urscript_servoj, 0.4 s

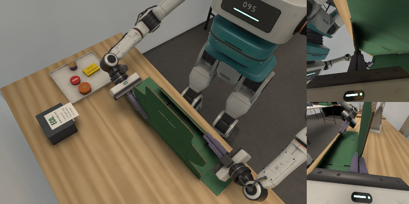R joints 37 27 -27 67 99 -75 -74, 556 -97 79, 10 89 -44, 98 -15 -8, 3. L joints 75 31 -124 44 0 90 87, 462 141 69, -37 -87 -32, 81 -14 -56, 3. Torso joints 363. Base. Camera 925 218 947, -42 -33 -85, -66 75 4
servoj([0.6423, 0.4727, -0.4768, 1.1661, 1.7210, -1.3163, -1.2901]) # right
rq_move(249) # right
servoj([1.3162, 0.5371, -2.1661, 0.7631, 0.0069, 1.5621, 1.5168]) # left
rq_move(250) # left
set_torso([0.363])
set_base([0.000, 0.000, 0.0000])

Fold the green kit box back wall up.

servoj([0.6707, 0.4331, -0.4780, 1.0549, 1.7357, -1.3414, -1.3907]) # right
rq_move(254) # right
servoj([1.2140, 0.3694, -2.1663, 0.4293, 0.0445, 1.7375, 1.6574]) # left
rq_move(255) # left
set_base([0.000, 0.000, -0.0001])
